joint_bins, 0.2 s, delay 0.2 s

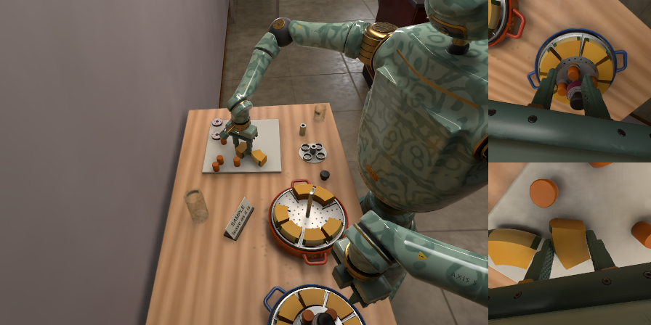R joints 94 52 -122 92 -110 68 -20, 466 -340 39, 1 0 -100, 67 -74 1, 46. L joints 119 60 -117 114 128 -96 80, 421 301 227, 0 0 -100, -3 100 0, 36. Torso joints 398. Base. Camera 648 454 867, -15 -65 -75, -95 30 -7

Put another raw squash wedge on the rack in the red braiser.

132 129 128 131 128 131 127 97 128 128 128 128 128 128 128 83 128 128 128 128
